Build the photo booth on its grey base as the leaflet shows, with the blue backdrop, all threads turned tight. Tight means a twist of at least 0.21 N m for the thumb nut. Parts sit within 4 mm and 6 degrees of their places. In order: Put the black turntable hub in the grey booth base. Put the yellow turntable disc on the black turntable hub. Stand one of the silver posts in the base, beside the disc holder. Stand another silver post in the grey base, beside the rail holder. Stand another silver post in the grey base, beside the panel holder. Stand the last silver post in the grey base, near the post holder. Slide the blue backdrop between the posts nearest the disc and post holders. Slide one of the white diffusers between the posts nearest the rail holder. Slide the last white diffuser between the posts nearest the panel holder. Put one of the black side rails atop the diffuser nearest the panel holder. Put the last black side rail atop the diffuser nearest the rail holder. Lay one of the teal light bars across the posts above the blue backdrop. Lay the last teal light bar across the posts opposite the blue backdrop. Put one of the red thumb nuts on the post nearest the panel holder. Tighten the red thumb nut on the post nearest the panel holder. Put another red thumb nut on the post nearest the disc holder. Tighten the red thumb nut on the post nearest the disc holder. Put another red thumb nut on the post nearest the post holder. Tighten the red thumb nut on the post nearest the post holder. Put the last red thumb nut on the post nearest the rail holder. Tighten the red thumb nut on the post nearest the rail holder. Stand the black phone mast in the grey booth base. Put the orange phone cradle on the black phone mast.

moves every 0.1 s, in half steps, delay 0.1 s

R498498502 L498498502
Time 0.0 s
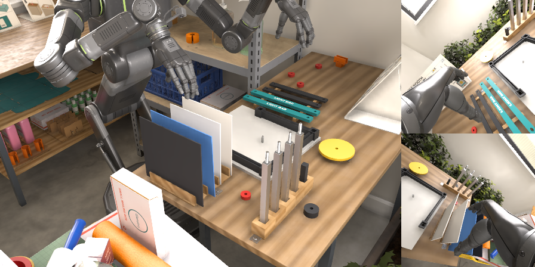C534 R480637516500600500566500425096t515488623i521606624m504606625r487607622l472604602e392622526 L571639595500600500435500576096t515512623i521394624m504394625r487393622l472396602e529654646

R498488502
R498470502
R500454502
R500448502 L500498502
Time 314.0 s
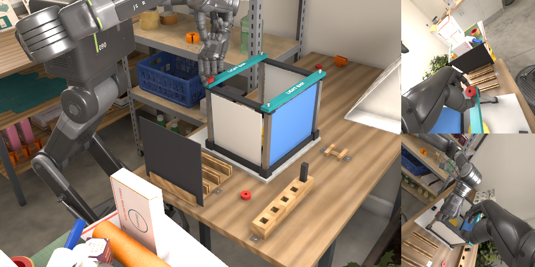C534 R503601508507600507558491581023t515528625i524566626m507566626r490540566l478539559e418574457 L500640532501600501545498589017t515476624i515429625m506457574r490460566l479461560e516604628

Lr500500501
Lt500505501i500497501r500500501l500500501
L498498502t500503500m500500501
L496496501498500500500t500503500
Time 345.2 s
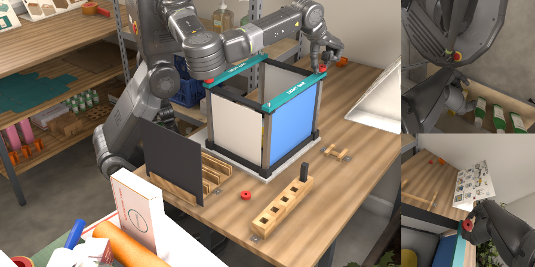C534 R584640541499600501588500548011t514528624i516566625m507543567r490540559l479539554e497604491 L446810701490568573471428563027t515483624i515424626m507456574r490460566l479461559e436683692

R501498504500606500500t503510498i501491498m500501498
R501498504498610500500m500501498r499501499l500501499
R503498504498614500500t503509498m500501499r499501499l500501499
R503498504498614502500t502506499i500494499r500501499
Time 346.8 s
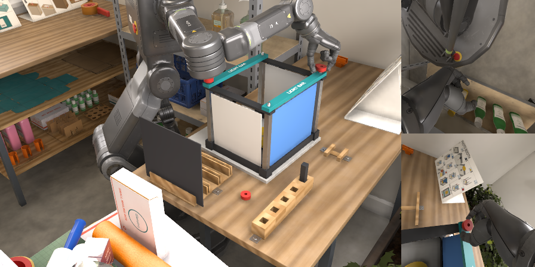C534 R584640541499600500596501528019t514523624i516571626m507543568r490541560l478540554e498604492 L446810701490568573471428563027t515483624i515424626m507456574r490460566l479461559e436683692

R504500503502394500500r500500502
R503498504500390500500r500500502l500500502
R503498504500386500500m500500501
R501498504500382500500r500500502l500500501
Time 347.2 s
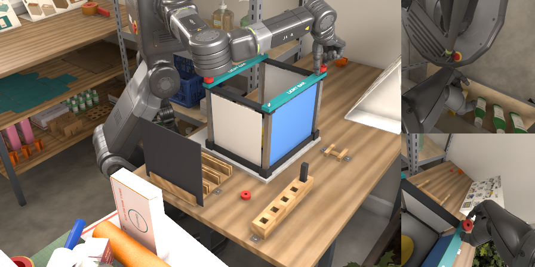C534 R584640541499600500554500584020t515522624i516571626m507543573r490541563l479538557e504603493 L446810701490568573470428563027t515483624i515424626m507456574r490460566l479461559e437683691

R502498502502390500500t500505500i500495500r500499502l500501502e586486540
R502498502502402500500 Le500500500
R502498502500430500500t500501500i500498499e556488532
R499500504498464500500t500505499i500494498 Le495502507
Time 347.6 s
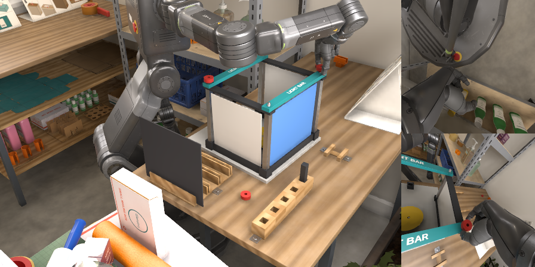C534 R585640541499600501483499599015t515526624i516568626m507543574r490540566l478539559e520600500 L447810701490568573470428563027t515483624i515424626m507456574r490460566l479461559e437683690

R500498502498488500500t500510497i501489497m500500497r500500497l501500497
Rt500514497i501487497
Rm500500497r500500497
Ri502488497m500500497r500500497l501500498
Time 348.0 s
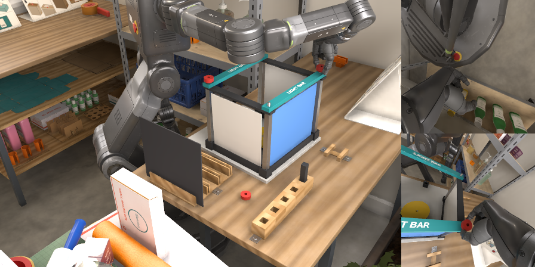C534 R584640541499600501467499594013t516526624i515566625m507543571r490540563l479539557e523600502 L446810701490568573470428563027t515483624i515424626m507456574r490460566l479461559e437683691

R501498504500502500500m500500497l500500498
R501498504500512500500t500511497i502489497m500500497r500500497l500500498
R501500504500528500500t500510497m500500497r500500497l500500498
R500500502498556500500i501490498m500500497l500501498
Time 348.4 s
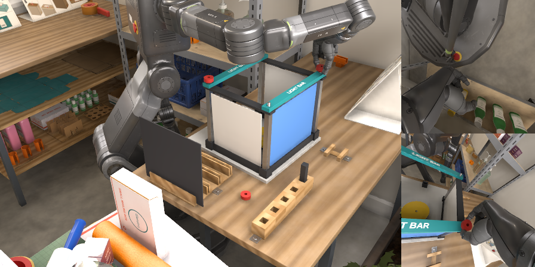C534 R585640541499600501470499595013t515527624i515566625m507543568r491540560l479539555e523600502 L446810701490568573471428563027t515483624i515424626m507456574r490460566l479461559e437683691

R500500502498584500500m500500497r499501498l500501498
R500500500500602500500t502512497i501489497l500501498
R500498500500604500500t503512497m500501498r500501499
R502498502502582500500t503511498i501490498r500501499l500501499
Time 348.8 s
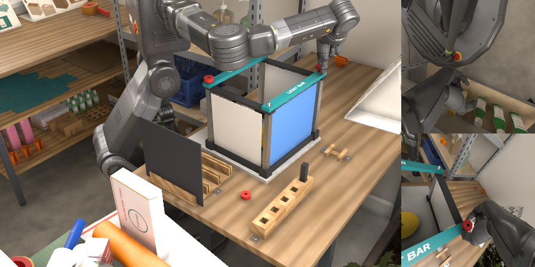C534 R585640541499600500519500598013t513527624i515565625m507543564r490541558l479540552e511602496 L446810701490568573470428563027t515483624i515424626m507456574r490460566l479461559e437683691

R501498504502556500500t504511498i501491498m500501499e461510487
R503498504500540500500 Le500500500
R501498504498536500500t503509498i501493498r500501499e479508493
R502498502498534500500t503507499i501495499 Le503498494
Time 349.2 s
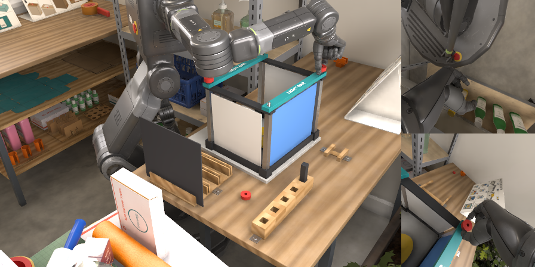C534 R585640541499600501560500580013t514526624i515565625m507545563r490541557l478541551e502603493 L446810701490568573471428563027t515483624i515424626m507456574r490460566l479461559e436683692

R500500502500538500500t502505499i500496499m500500501r500501500
R500500502500558500500m500500502r500500501l500500501e476504495
R500500502500582500500t502505499i500497499m500500503r500500502 Le500500498
R501498504498596500500i501496499l501499502
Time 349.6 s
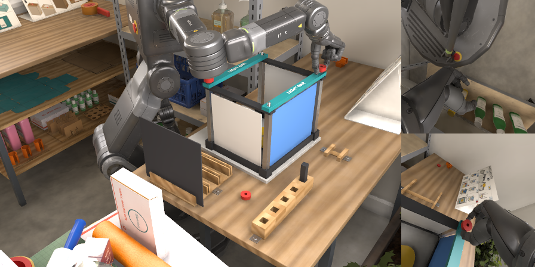C534 R584640541499600501581500559014t514526624i515566625m507545564r490542557l478541551e498604492 L446810701490568573470428563027t515483624i515424626m507456574r490460566l479461559e436683692

R501498504500600500500t502507499i501494499
R503500504500602500500t502509498i501492498m499500500l501500500
R503500504500604500500t502510498i501491498m500500498r499501499l500501499
R503498504498588500500t502508498i501492498r499501498l500501498
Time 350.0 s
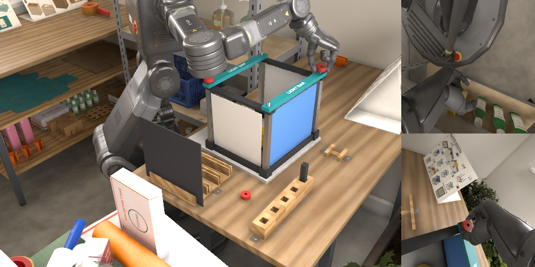C534 R584640541500600501600500497013t515527624i515566625m507545566r490542558l479541553e500603492 L446810701490568573470428563027t515483624i515424626m507456574r490460566l479461559e437683691

R502498502498562500500t502509498i501491498
R502498502500542502500t502508498i501492498m500500499
R500498502500538502500
R502498502500536502500t502507498i500493498
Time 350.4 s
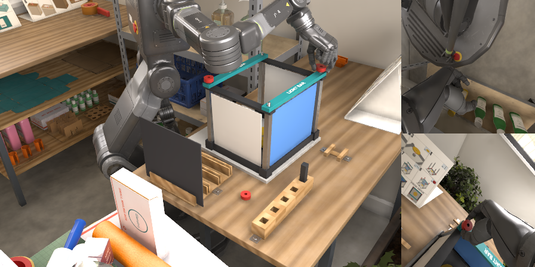C534 R585640541501600501588500452013t515527624i515566625m507545564r490543557l478542551e509602495 L446810701490568573471428563027t515483624i515424626m507456574r490460566l479461559e437683691

R501498504498536502500t502506499i501494499
R501498504500544502500t501503500i500497500
R501498504500554502500t500501500i501500500e547490524
R502500502500528500500t500499500i500501500 Le500500500
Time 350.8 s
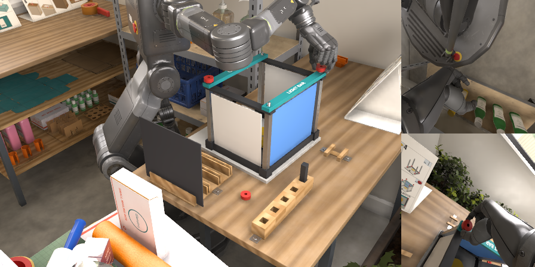C534 R585640541501600501572500431013t515527624i515566626m507545563r490543556l478542551e516602498 L446810701490568573470428563027t515483624i515424626m507456574r490460566l479461559e436683691

R502500502498480500500t500498500i500502500
R500500502500430500500t501498500i500502500
R498496502500402500500t500497500i500503500
R498498502500388500500
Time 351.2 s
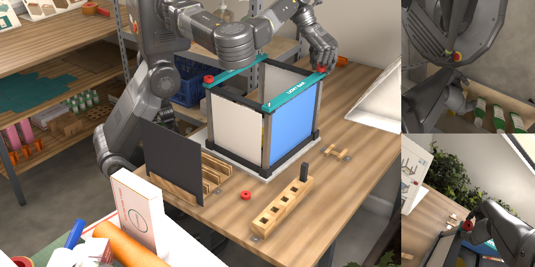C534 R585640541500600501576500435016t514525624i515568626m507545563r490543556l478542551e515602497 L446810701490568573471428563027t515483624i515424626m507456574r490460566l479461559e436683691

R500498502500386500500m500499505r500499502l500499501e417514471
R504498503500390498500i500501500m500500506r501497504l501498505 Le500500500
R504498503502392498500m500500506r500498506l500499504e459512489
R504496503502396498500t501500500m499500506r500499504l500499502
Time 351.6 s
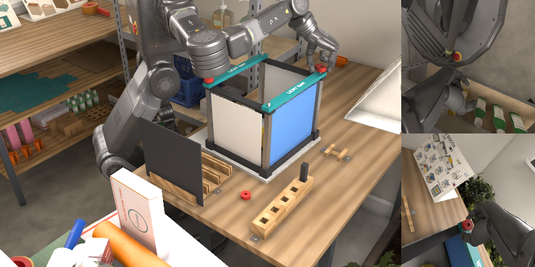C534 R584640541499600500600501504019t514523624i515571626m507544567r490541559l478540553e499603492 L446810701490568573471428563027t515483624i515424626m507456574r490460566l479461559e436683692

R504498503502398498500l500500502
R502498502502398498500r500500502
R502498502502392500500m500500502r500500502
R502498502500386500500r500500502l500500502
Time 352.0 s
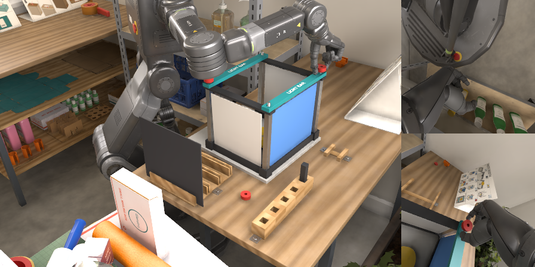C534 R584640541499600500574500567020t515523624i515571626m506544573r490540563l478540557e500604492 L446810701490568573470428563027t515483624i515424626m507456574r490460566l479461559e436683692

R503498504500384500500r500500502
R503498504502386500500t500503500i500496500r500500502l501499502e588484538
R501498504502400500500t500502499i500497499 Le505498495
R502498502500422500500t500507499i500492498m500500499r500500499l501500500e562486534
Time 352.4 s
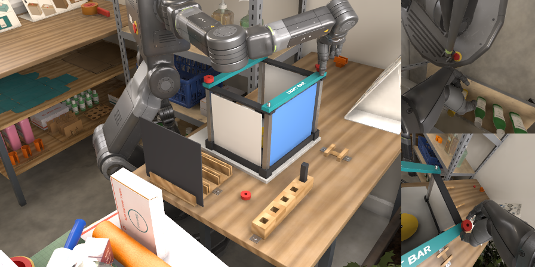C534 R585640541499600500506500600019t515523624i515571626m506543574r490540566l478539559e515602497 L446810701490568573471428563027t515483624i515424626m507456574r490460566l479461559e436683691

R500502502498476500500t500503500i500497500m500501500r500500501l500500501 Le495502505
R500498502498532500500t500503500i500496500r500500499l500501500
R498500502498580502500t500507498i501492498m500500497r500500498l500500498
R498498500500600500500t501511497i502488496r500500497
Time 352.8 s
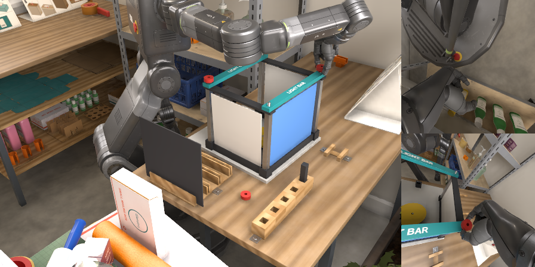C534 R585640541499600500483499599015t515526624i515567625m506544574r490540566l479539560e520601500 L446810701490568573471428563027t515483624i515424626m507456574r490460566l479461559e437683691

R500498502500476500500i501490497m500500497r500500497l501500497
Rt503512497i501490497m500500497r500500497
R509498511502446500500i501490498m500500497r500500497l501501498
Rm500500497r500500497l500500498
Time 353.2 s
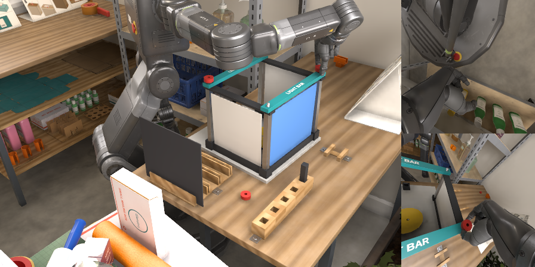C534 R584640541499600500492500600013t515527624i516565625m506544570r490540562l479540556e518601499 L446810701490568573470428563027t515483624i515424626m507456574r490460566l479461559e436683691

Rm500500497l500500498
Rt500508499i501493498m500500497r500501497l500500498
Rt500505499i500495499m500500499r500500499
Rt500501500i500499500m500500501r500500501l500500501
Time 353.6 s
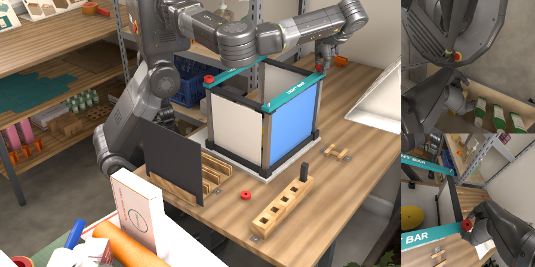C534 R584640541499600500489500599013t516527624i516566625m506544566r490540559l479540554e518601499 L446810701490568573470428563027t515483624i515424626m507456574r490460566l479461559e436683691

Rt500500499i500501500m500500502
Rt500499500i500501500
Rt500498500i500502500
Rt500498500i500502500
Rt500498500
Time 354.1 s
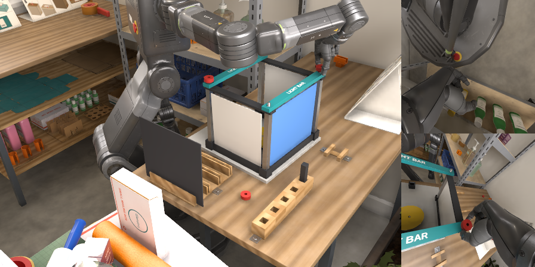C534 R585640541499600500489500599016t516525624i515568625m506544567r490540560l478540554e518601499 L446810701490568573470428563027t515483624i515424626m507456574r490460566l479461559e436683691

R502498502i500502500m500500502r500500502l500500502
Ri500502500m500500505
Rt500499500i500502500m500500505r500500502l500500503
Rm500500502r500500502
Rm500500502r500500502
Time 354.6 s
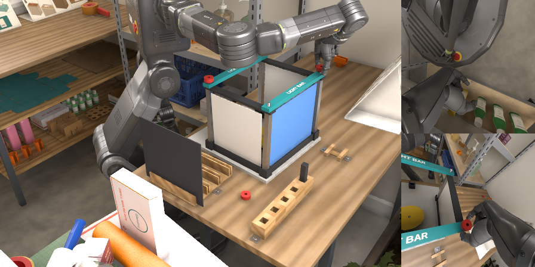C534 R585640541499600500489500599020t516523624i515572625m506544572r490540563l478540557e519601499 L446810701490568573470428563027t515483624i515424626m507456574r490460566l479461559e436683691

Rr500500502l500500501
Rt499500501i499499500m500500502r500500503l501499502
R500500502500510500500t499504501i499495500
R500500502500524500500i500495500
R500500502500554500500t500502500i500498500
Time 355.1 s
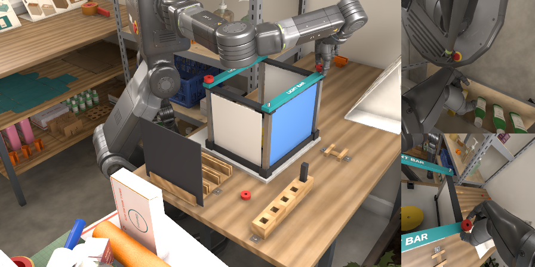C534 R585640541499600500493500600017t515524625i515569626m507544574r490540566l479539560e518601499 L446810701490568573471428563027t515483624i515424626m507456574r490460566l479461559e436683691

R502498502500584500500t501507499i501493499m500500499r500500499l500500499
R500498502500604500500t501511497i501489497m500500497r500500497l500500497 L500500502
R499498504500610498500t502514497i502487497l501500497
R499498504500610498500t504511497i501491497m500500497r500500497e434508479
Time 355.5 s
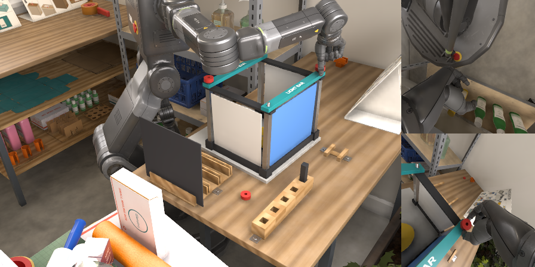C534 R584640541499600500548500588012t511527624i515565625m507544572r490540564l479539558e507602494 L446810701490568573471428563027t515483624i515424626m507456574r490460566l479461559e436683691

R499496506500606498500t507508498i501493498m500500497r500500497l501501497
R499496506502590500500t508504500i500497500m500500497r500500497
R499498506500464500500t510502500m500500497r500500497l500500498
R499500508t511501501m500500497r500501498l500501498
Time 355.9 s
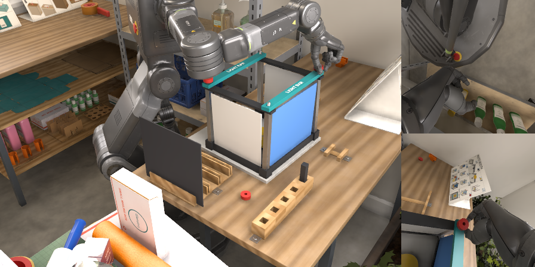C534 R585640540500600500591500542002t507535622i516560624m507544568r491540561l479540555e497603491 L446810701490568573471428563027t515483624i515424626m507456574r490460566l479461559e436683692

R501500508500436500500t507501501i500496499
Rt503502501r499501499l500501499 L502500500
Rt500503500m500501499r499501499
R499498504500500500500m500501500
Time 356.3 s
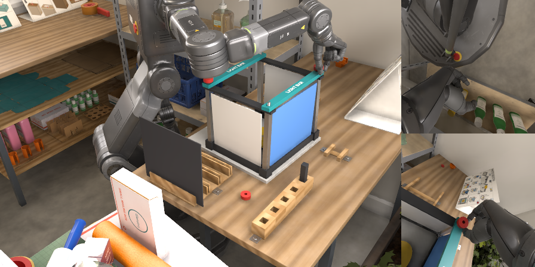C534 R585640540500600500572500569003t512534624i516561625m507544566r490541559l479541553e499603492 L446810701490568573471428563027t515483624i515424626m507456574r490460566l479461559e436683692

Ri501495499r500501500
R499498504500500500500l500500501
hold
R502498502500500500500t501503499
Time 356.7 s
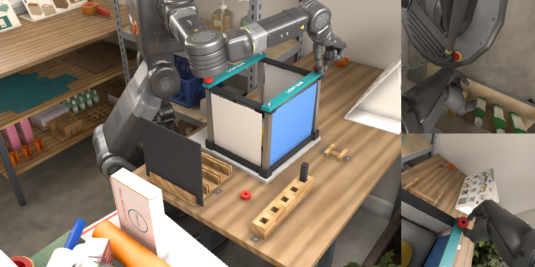C534 R585640540501600500573500569003t512534624i516560625m507545566r490542559l478541553e499603492 L446810701490568573470428563027t515483624i515424626m507456574r490460566l479461559e436683692

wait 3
Rm500499501
R502498502500500500500
hold
hold
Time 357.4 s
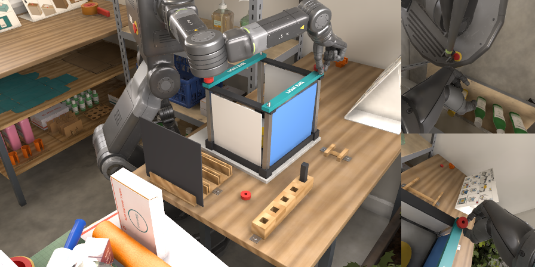C534 R586640539501600500573499568002t512535623i516560625m507544566r490542559l478541554e499603492 L446810701490568573471428563027t515483624i515424626m507456574r490460566l479461559e436683692

hold
Rt500502500i500498500
Rt500501500i500499500
Rt500499500i500501500
Rt500498500i500502500
Rt500497500i500502500
Rt501497500i500503500
Rt501492501i499508500m500500502r500500502l500500501
Rt502491501i499510500m500499503r500499504l500500502
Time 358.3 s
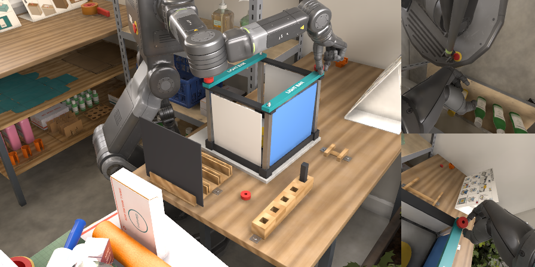C534 R585640539501600500573499568006t512532623i516563625m507544567r490542559l478541554e499603492 L446810701490568573471428563027t515483624i515424626m507456574r490460566l479461559e436683692

Ri500507500m500498504r500499505
Rt502496500i500503500m500499504r500499504l500500502
Rt501497500m499501504
Rt501498500r500500502l500500502
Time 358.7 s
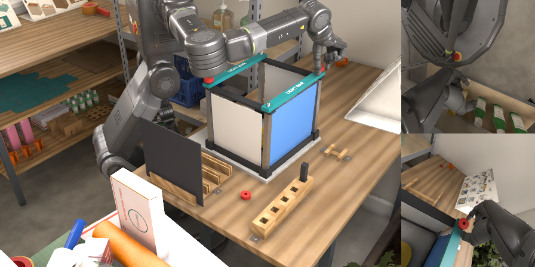C534 R585640539501600500573499568018t514523624i515572625m507542571r490541564l478541556e499603492 L446810701490568573470428563027t515483624i515424626m507456574r490460566l479461559e436683692

hold
Rr500500501
Rm500500501l501498502
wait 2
Rt500495500i500504500
hold
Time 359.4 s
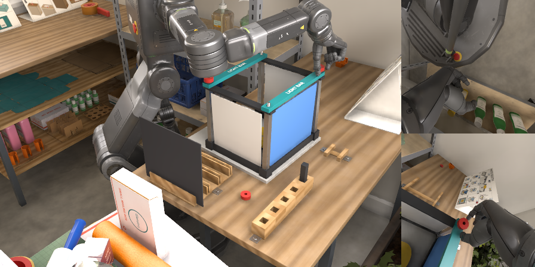C534 R585640539501600500573499568021t515522624i515572625m506543574r490540566l479539559e499603492 L446810701490568573470428563027t515483624i515424626m507456574r490460566l479461559e436683692

hold
hold
R499496504
R497486510500498502500
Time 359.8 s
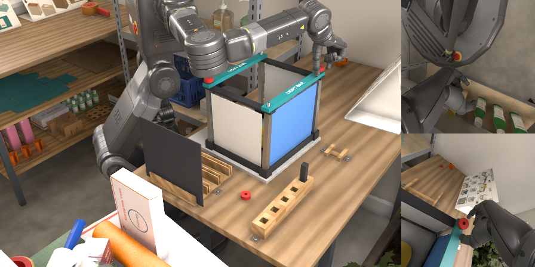C534 R585640539501600500573499568027t515517624i515576625m506543574r490540566l479539560e499603492 L446810701490568573470428563027t515483624i515424626m507456574r490460566l479461559e436683692

R496478512500496502500
R499472510
R499476504
R502484502
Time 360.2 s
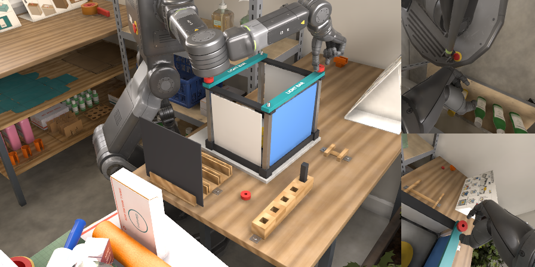C534 R585636540500600500572500570027t515517624i515576625m506543574r490540566l479539560e500603492 L446810701490568573471428563027t515483624i515424626m507456574r490460566l479461559e436683692

hold
R501498504
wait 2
R499498504
R495496507498502500500
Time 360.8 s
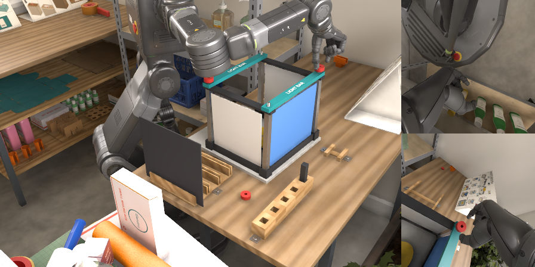C534 R585635541500600500572500570027t515517624i515576625m506543574r490540566l479539560e500603492 L446810701490568573470428563027t515483624i515424626m507456574r490460566l479461559e436683692

R495498507
R497504506
R502510502500502502500
R502512502
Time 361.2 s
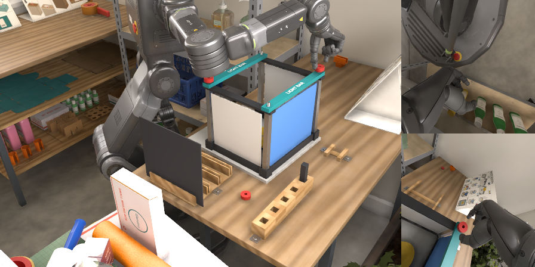C534 R584635541500600500572500569028t515517624i515576625m506543574r490540566l479539560e500603492 L446810701490568573470428563027t515483624i515424626m507456574r490460566l479461559e436683692

R502512502
R502512502
R500512502
R499510504
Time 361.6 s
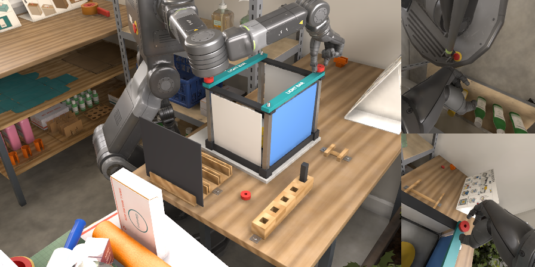C534 R584638541499600500573501569028t515517624i515576625m506543574r490540566l479539560e500603492 L446810701490568573470428563027t515483624i515424626m507456574r490460566l479461559e436683692

R501506504
hold
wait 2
Rt501506500i500495500
Ri500490500
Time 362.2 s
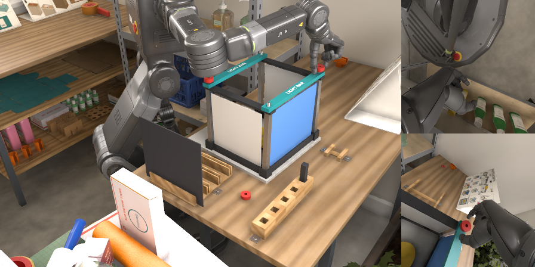C534 R584639541499600500573501569028t515517624i515576625m506543574r490540566l479539560e499603492 L446810701490568573471428563027t515483624i515424626m507456574r490460566l479461559e436683692

Rt500506500i500495500
Rt500504500i500495500
Rt500504500i500497500
Rt500504500
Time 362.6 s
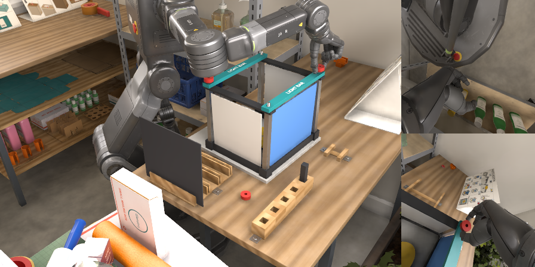C534 R584639541499600500573501569017t515524624i515569626m506543574r490540566l479539560e499603492 L446810701490568573470428563027t515483624i515424626m507456574r490460566l479461559e436683692

Rt500503499i500496499
Rt500507498i501491498m500500498r500500498l500500498
Rt501511497i502487496m500500497r500500497
Rt501512497m500500497r500500497l501500497
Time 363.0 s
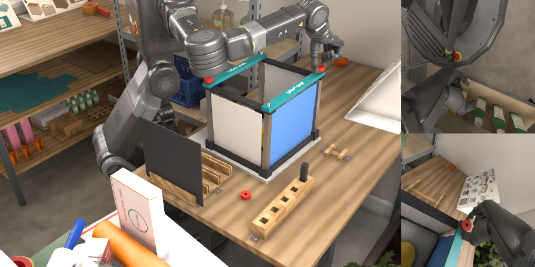C534 R584639541499600500573501569013t515526624i516566625m506543573r490540565l479539558e499603492 L446810701490568573471428563027t515483624i515424626m507456574r490460566l479461559e436683692

Rm500500497r500500497
Rm500500497r500500497l501501497
Rm500500497r500500497
Rm500500497r500500497l500500498
Rm500500497r500500497l500500498
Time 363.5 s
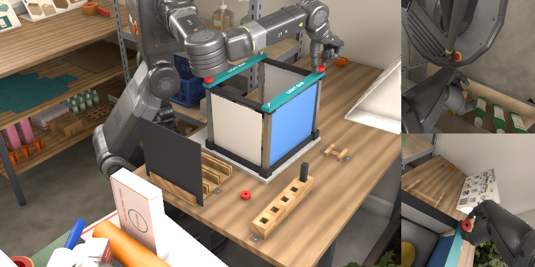C534 R584639541499600500573501568012t516527624i516565625m506543569r490540561l479540555e499603492 L446810701490568573470428563027t515483624i515424626m507456574r490460566l479461559e436683692

R502498502500502500500
R502498502500512500500m500500497r500501498l500501498
R499498504500526500500
R499498504500556500500
